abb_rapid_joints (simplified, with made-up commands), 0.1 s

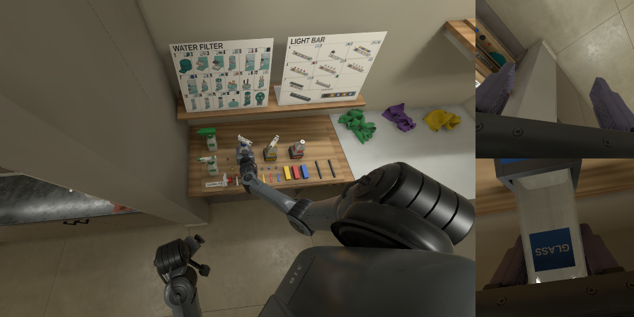R joints 1 0 5 61 34 -7 17, 489 -445 980, 61 -61 -50, 70 71 -1, 59. L joints -10 7 -31 120 3 -107 29, 310 91 1148, 0 0 -100, 0 100 0, 94. Torso joints 774. Base. Head -50 65. Camera 199 -47 1885, 28 -33 -90, -77 -64 0
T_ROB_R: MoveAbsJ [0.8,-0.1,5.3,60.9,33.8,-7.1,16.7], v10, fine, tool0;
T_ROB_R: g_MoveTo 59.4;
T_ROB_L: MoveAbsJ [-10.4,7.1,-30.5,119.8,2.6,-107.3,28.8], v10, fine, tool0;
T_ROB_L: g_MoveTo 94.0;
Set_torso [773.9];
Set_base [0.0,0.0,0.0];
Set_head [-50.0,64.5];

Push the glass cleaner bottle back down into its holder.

T_ROB_R: MoveAbsJ [1.2,0.0,5.8,59.0,32.8,-5.6,18.2], v80, fine, tool0;
T_ROB_R: g_MoveTo 49.4;
Set_base [-0.1,-0.1,0.0];
